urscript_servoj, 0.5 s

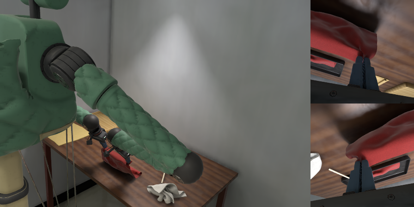R joints 34 54 -89 133 6 -78 96, 449 -175 125, 48 1 -88, 11 99 8, 2. L joints 37 36 -92 128 7 -91 101, 449 33 125, 47 0 -88, -13 99 -7, 2. Torso joints 935. Base. Camera -443 -1088 957, 71 60 -35, 67 -74 9
servoj([0.5945, 0.9448, -1.5572, 2.3219, 0.1035, -1.3658, 1.6770]) # right
rq_move(251) # right
servoj([0.6449, 0.6370, -1.6112, 2.2375, 0.1201, -1.5939, 1.7552]) # left
rq_move(250) # left
set_torso([0.935])
set_base([0.000, 0.000, 0.0000])

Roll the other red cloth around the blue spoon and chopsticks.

servoj([0.4568, 0.9384, -1.6232, 2.3017, -0.2606, -1.3727, 1.7875]) # right
rq_move(248) # right
servoj([0.5606, 0.6245, -1.7326, 2.2160, -0.2036, -1.6191, 1.8430]) # left
rq_move(248) # left
set_base([0.000, 0.000, 0.0002])
